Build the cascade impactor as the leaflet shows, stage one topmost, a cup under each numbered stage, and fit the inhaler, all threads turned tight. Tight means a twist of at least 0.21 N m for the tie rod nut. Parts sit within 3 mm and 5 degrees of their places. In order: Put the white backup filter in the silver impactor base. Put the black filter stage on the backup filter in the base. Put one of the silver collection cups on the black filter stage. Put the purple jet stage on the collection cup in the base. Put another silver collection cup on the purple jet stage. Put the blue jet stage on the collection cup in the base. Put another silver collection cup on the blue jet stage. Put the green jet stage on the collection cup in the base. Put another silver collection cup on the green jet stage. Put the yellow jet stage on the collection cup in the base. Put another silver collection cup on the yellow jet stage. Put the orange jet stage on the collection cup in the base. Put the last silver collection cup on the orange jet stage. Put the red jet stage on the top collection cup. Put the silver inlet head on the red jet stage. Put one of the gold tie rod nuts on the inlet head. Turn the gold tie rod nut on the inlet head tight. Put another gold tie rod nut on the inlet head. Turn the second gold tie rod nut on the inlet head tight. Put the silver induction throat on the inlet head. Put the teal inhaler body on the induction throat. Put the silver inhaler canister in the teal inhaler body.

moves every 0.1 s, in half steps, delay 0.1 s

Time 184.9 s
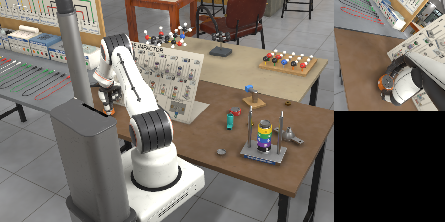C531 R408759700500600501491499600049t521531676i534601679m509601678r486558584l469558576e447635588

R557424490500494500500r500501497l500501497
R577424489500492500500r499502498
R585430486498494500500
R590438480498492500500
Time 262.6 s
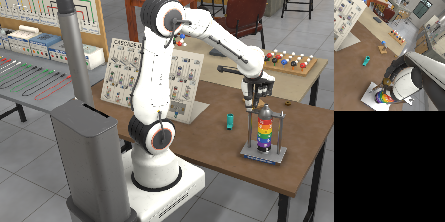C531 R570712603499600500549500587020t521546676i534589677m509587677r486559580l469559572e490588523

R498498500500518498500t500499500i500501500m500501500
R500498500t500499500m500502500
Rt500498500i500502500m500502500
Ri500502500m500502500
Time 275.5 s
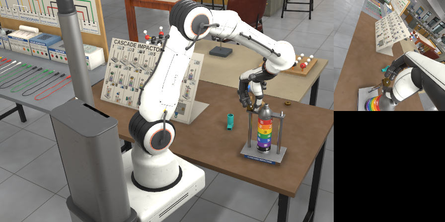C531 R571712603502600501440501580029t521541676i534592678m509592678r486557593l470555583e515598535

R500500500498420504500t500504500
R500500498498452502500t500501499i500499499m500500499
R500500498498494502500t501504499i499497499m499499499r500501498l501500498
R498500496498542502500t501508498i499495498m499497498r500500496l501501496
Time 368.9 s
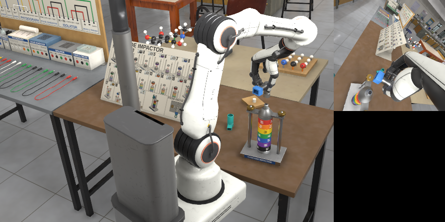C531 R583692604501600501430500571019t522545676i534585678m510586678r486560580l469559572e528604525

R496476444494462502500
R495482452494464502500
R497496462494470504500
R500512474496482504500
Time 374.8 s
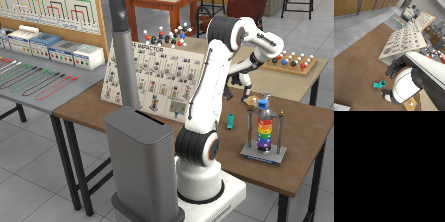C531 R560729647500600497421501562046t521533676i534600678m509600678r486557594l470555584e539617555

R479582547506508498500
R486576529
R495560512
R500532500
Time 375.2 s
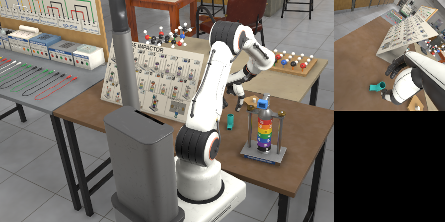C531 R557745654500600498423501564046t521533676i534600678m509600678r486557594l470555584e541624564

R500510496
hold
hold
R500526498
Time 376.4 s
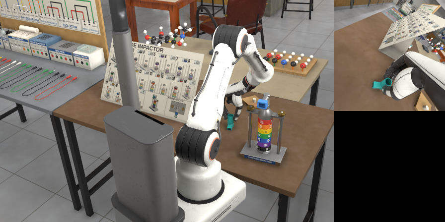C531 R557755654500600500424500565021t521544678i535586679m509587679r486557594l470555584e544628567

Rt501508497i498496498m499496497r500500496l501500496
Rt501509497r500500496l501501496
Rt501509498m500496499r500500496l501501496
R500494498i499495499m500495499r500500496l501501496
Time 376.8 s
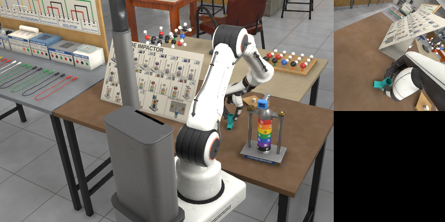C531 R557755654500600500424500565020t522544676i533586678m509586677r486557590l470556580e544628567

R498474496t500508498r500500496
R498454494502502500500r499501496l500501497
R499452488500514500500r499501496l500501497
R501462482500528500500
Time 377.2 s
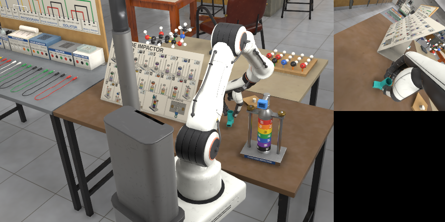C531 R557747653500600500429500571020t521544676i533586678m509586678r486558584l470558576e541623563

R499468480500536500500r500501496l500501497
R500470476500538500500
R500472474500538500500
R500470472500536500500r500502498l500501499
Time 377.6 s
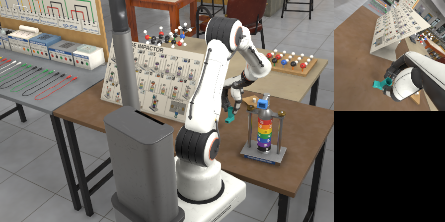C531 R557742649500600500449500586020t521544676i533586678m509585678r486558581l469559573e536615553

R498470470500538500500
R498470470500538498500
R498472468500536498500r499502499
R498470468500536500500
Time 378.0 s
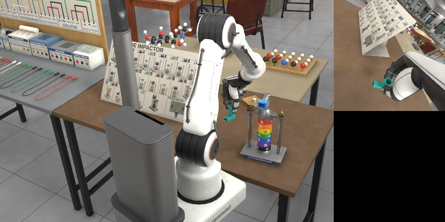C531 R557736643500600501476499597020t521544676i533586678m509585678r486560580l469560572e528608542

R498472466498536500500
R498472468498536498500
R498472466500538498500
R500472466500536500500
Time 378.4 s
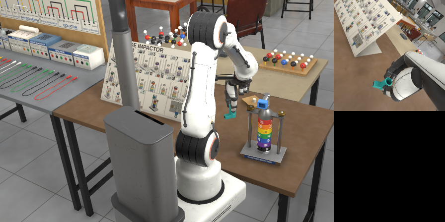C531 R557730636500600501505499600020t521544676i533586678m509585678r485561579l469560572e521603530

R500474470498532500500
R500478474498528500500
R500482476498526498500
R500482476498524498500t499508498m500496498
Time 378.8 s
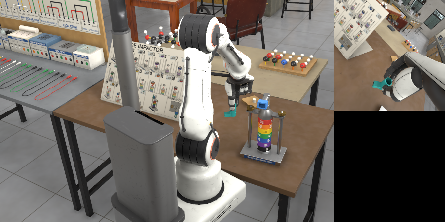C531 R556725630499600501529499596020t521544676i533586678m509585678r485561579l469560572e515602520

R499482478498522500500
R501482478498522500500
R502482476498524500500
R502482476498524500500
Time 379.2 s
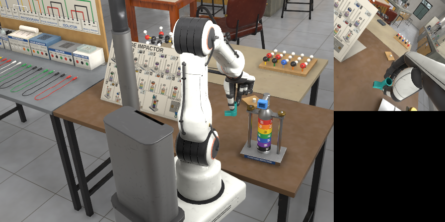C531 R556721625499600502545499589020t520544676i533586678m509586678r485561579l469560572e511601513

R500480474498526498500
R500476470496532498500
R502474466496536500500
R504472464498538500500
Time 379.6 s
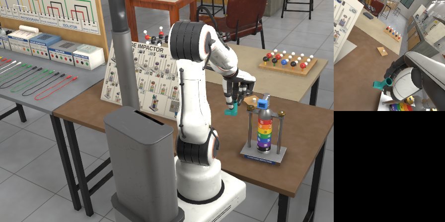C531 R556716618499600502568500574020t520544676i533586678m509586678r485561579l469560572e508602505

R502472464498538498500
R502472464498538498500
R502472466496538500500
R502474464496538500500
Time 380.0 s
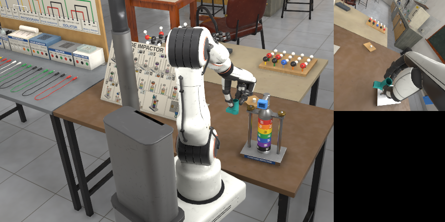C531 R556711612499600503584499554020t520544676i533586678m509586678r485561579l469560572e507603498

R502474464496538500500
R502476464496536502500
R502474464498538502500
R502474464496538500500
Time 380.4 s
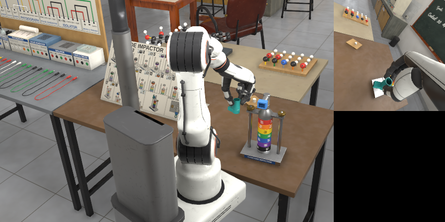C531 R556705604499600503596500528020t520544676i533586678m509586678r485561579l469560572e507603493

R502474464496538500500
R504476464496538502500
R505476462496538502500
R505476462496536500500
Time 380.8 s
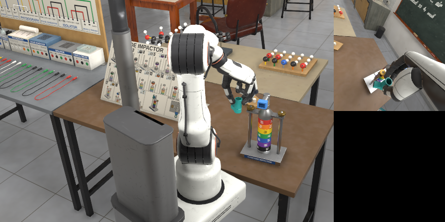C531 R557700596500600503600500499020t520544676i533586678m509586678r485561579l469560572e508604492

R507476462496536500500
R509476460498538502500
R511478461498538502500
R513478459496538502500
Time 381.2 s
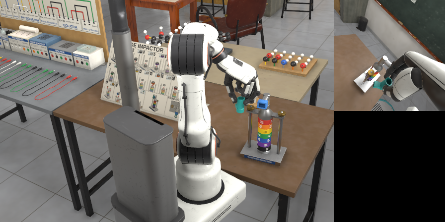C531 R558695588500600504596501471020t520544676i533586678m509586678r485561579l469560572e507604492

R515478457496540500500
R517480455496540500500
R519482453496538502500
R523484453496538502500
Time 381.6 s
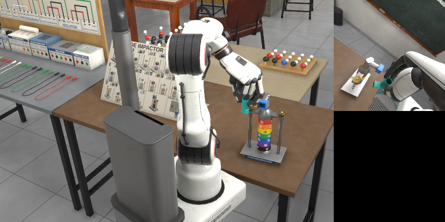C531 R562690577501600503581501442020t520544676i533586678m509586678r485561579l469560572e506604492

R525484456498538500500
R524486464498538500500
R522488471498532502500
R513494485496518502500
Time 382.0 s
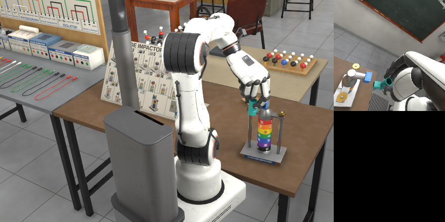C531 R567687570501600504566502425020t520544676i533586678m509586678r485561579l469560572e504603495

R504498494
hold
hold
R510498505
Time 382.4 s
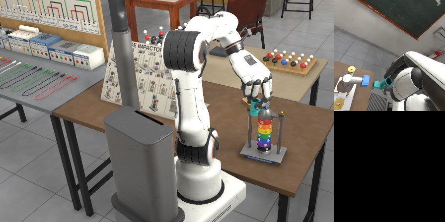C531 R567687570501600502564501423020t520544676i533586678m509586678r485561579l469560572e505603496

R519498511500502500500
R515500509
hold
hold
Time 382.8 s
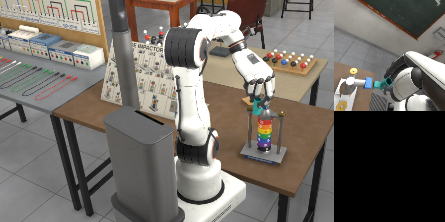C531 R570687571501600502563501422020t520544676i533586678m509586678r485561579l469560572e505602499

Ri500495498m500496499
R502498500500500498500
R506498504500496496500
R509498511500492496500
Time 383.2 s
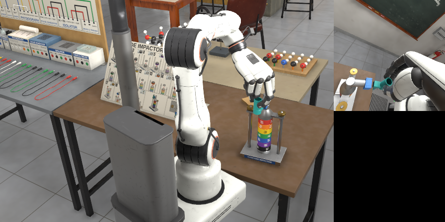C531 R570687572502600502564500423020t520544676i534585678m509586678r485561579l469560572e506602499

R509500513
R509500515
R507500515
R507500515500502498500
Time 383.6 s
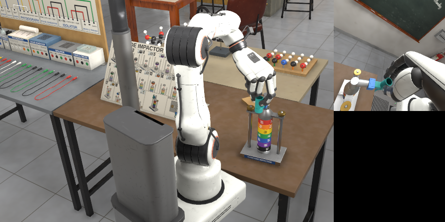C531 R572687575503600502566499424020t520544676i534585678m509586678r485561579l469560572e507602502

R505500514500504498500
R505500512
R506500506t502508498
R504500502
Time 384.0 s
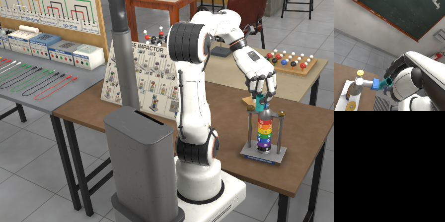C531 R573687578504600501564499423020t520544676i534585678m509586678r485561579l469560572e508602505

hold
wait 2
Rt501504499i499498499m500498499
Rt499500500i500499500m500499500
Rt500499500i500501500m500501500
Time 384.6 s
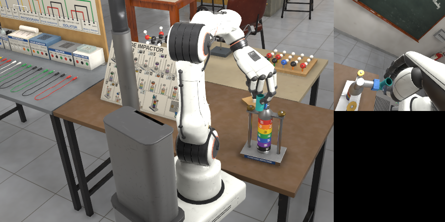C531 R573687578504600501564499423021t520544676i534585678m509586678r485561579l469560572e508602505

Rt500499500i500502500m500502500
Rt501498500i500503500m500503500
Rt500497500i500503500m500503500
Rt501493500i500508500m500509500r500498505l501497503
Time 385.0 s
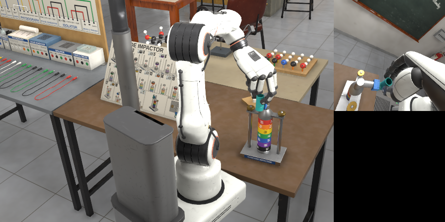C531 R573687578504600502564499423026t520541676i534588678m509589678r485561579l469560572e508602505

Rt501495500i500508500m500507500l500498504
Rt501498500r500497510l501497508
Rr500499506l500500505
R500486500r500500505l501499503
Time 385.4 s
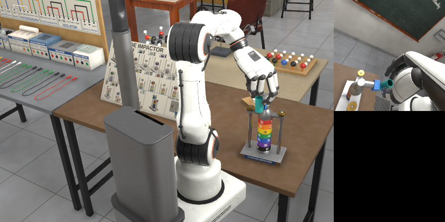C531 R573687578504600501564499423038t521537676i534596678m509596678r486558589l469557580e508602505

R500462500r500500503l501500502
R500454502500492502500t500502500i499499500m500498499r500499504l501499504
R500468504500478502500t501506500i499497500m500496499r500499501l501500502
R497486510500470500500t501500500i499500500m500499500r500499502l500499503
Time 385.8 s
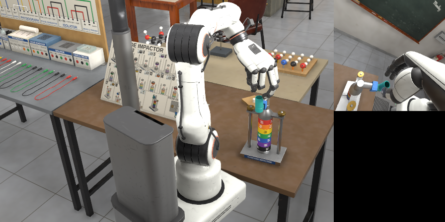C531 R573680579503600502570499429034t521539676i533595678m509594678r486557592l470556583e507602502

R497494516500466500500t500503500i500498500m500498500r500499500l501500500
R497498520500466500500t500497500i501500500m500501500r500500502l500500502
R496500524500466500500m500501500
R494502526500464500500l500500501
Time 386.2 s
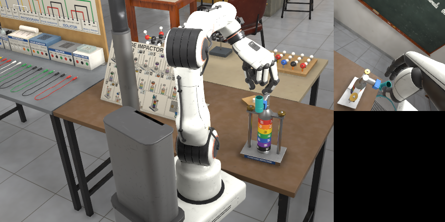C531 R572679583502600501586499449034t522539676i534594678m509594678r486557594l469556585e506603498

R494504528502464500500
R492506532502464500500i499500500
R492508534502466500500
R494510534502466500500
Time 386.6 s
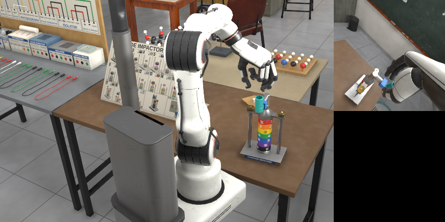C531 R571681590502600501597499474035t522538676i533594678m509595678r486557594l469556585e506603495

R494512534502464500500
R492512536502464500500
R492514536504464500500
R491514538504466500500
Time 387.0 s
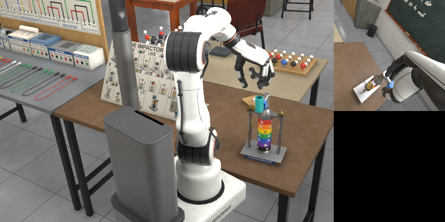C531 R569684598501600501600499501035t522538676i533594678m509595678r486557594l469556585e505603494

R491514540502464500500
R491516540502468500500
R492514534504476500500
R494510524504484500500
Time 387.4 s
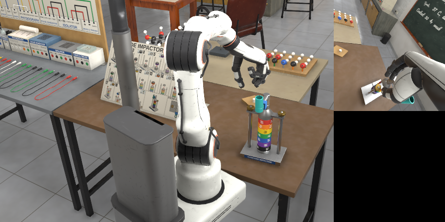C531 R567688608501600502597499526035t522538676i533594678m509595678r486557594l469556585e506603496

hold
hold
hold
hold
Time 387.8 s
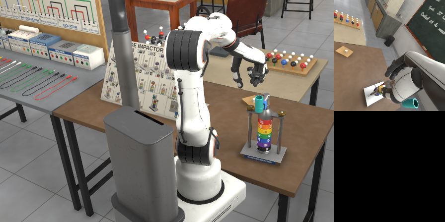C531 R567688608501600502596499528035t522538676i533594678m509595678r486557594l469556585e506603496

R500498500500500500500 B500505500
B501514500
R498500502 B502525500
B503534500
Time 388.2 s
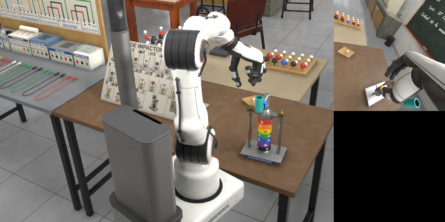C531 R563688613500600503596499528035t522538676i533594678m509595678r486557594l469556585e502603501

B503542500
B503551500
B504557500
B504562500
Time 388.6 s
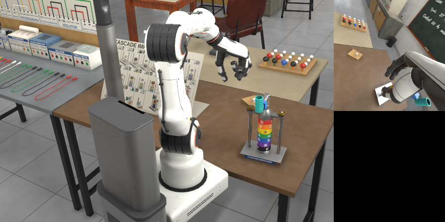C531 R549688629500600503596499528035t522538676i533594678m509595678r486557594l469556585e488603517

B504565500
B505566500
B505568500
B505566500
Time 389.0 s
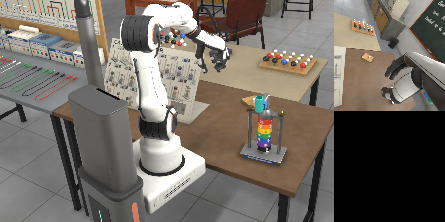C531 R530688651501600502596499528035t522538676i533594678m509595678r486557594l469556585e469603539

B504564500
B504558500
B504553500
B503546500
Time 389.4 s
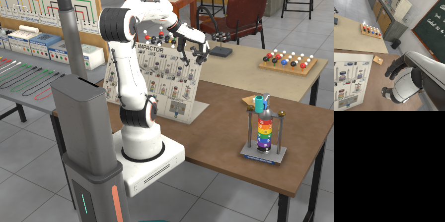C531 R513688671501600502596499528035t522538676i533594678m509595678r486557594l469556585e452603559

B502537500
B502529500
B502520500
B501510500
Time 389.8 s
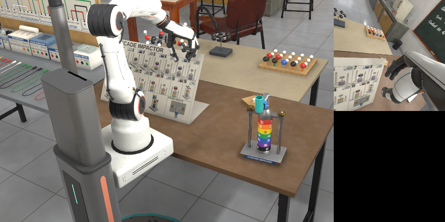C531 R504688682501600502596499527035t522538676i533594678m509595678r486557594l469556585e443603569

hold
hold
hold
hold
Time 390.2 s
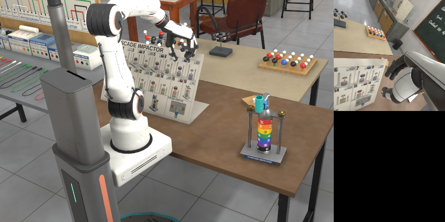C531 R504688682501600502596499528035t522538676i533594678m509595678r486557594l469556585e443603569

R502490524500494500500
R505480550500484500500
R506478559500474500500
R505482550500466500500
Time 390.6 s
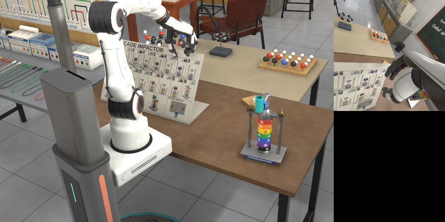C531 R504685690500600502592499538035t522538676i533594678m509595678r486557594l469556585e445602575

R505482546502462500500
R505484546502462500500
R505486548502462500500
R505490550502462500500
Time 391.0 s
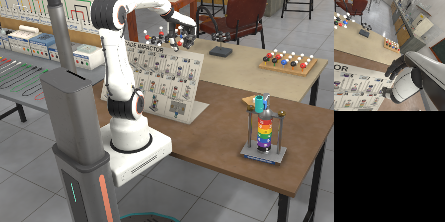C531 R505682701500600500578500563035t522538676i533594678m509595678r486557594l469556585e446601580

R505492548504462500500
R503494546504462500500
R503496546504462500500
R505498548504462500500
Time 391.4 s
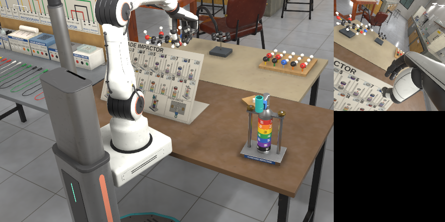C531 R506681712500600500556500583035t522538676i533594678m509595678r486557594l469556585e449601588

R503502546502462500500
R503506544502462500500
R501508544504462502500
R501512542504462502500
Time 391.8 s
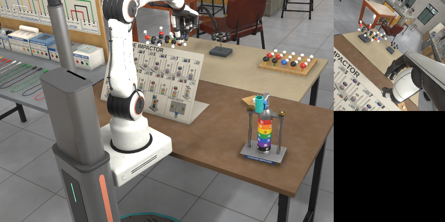C531 R506682723500600500530500595035t522538676i533594678m509595678r486557594l469556585e455602599

R499516540502462500500
R497518538502462500500
R496524534502462502500
R494528532504462502500
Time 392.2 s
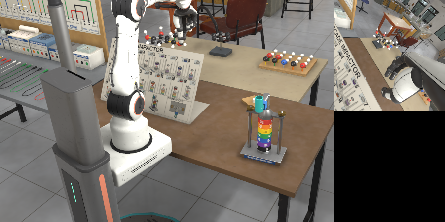C531 R506687731500600499501501600035t522538676i533594678m509595678r486557594l469556585e461605609

R490532529504462502500
R488536527502462502500
R488540523502462500500
R487542521502462502500
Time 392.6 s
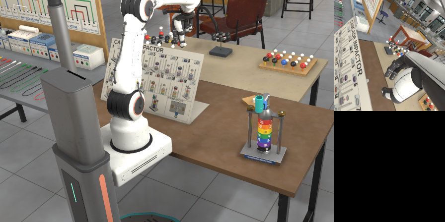C531 R504695738500600500472500596035t522538676i533594678m509595678r486557594l469556585e467610620

R485544517502462502500
R485544515502464500500
R483546515500464500500
R481548515500462502500
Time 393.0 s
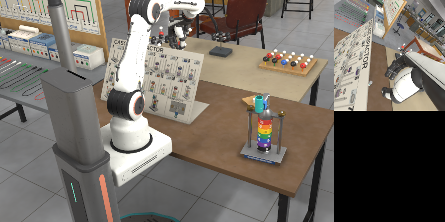C531 R500707743501600499443501582035t522538676i533594678m509595678r486557594l469556585e473617630

R481550515500462502500
R483550513500462502500
R483550513500462502500
R485552511502464500500
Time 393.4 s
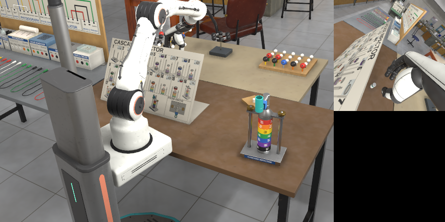C531 R496718747500600499421501561035t522538676i533594678m509595678r486557594l469556585e478627641

R485552509500464500500
R483552509500462500500
R485552509500464500500
R487554507500464500500
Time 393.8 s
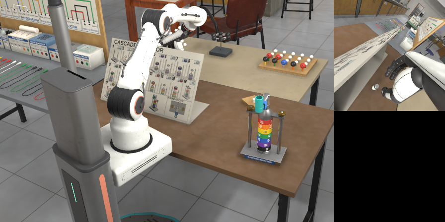C531 R493729749501600500408501540035t522538676i533594678m509595678r486557594l469556585e480638651

R490558505500464502500
R490560503500468502500
R494560502500480500500
R496556500500490500500
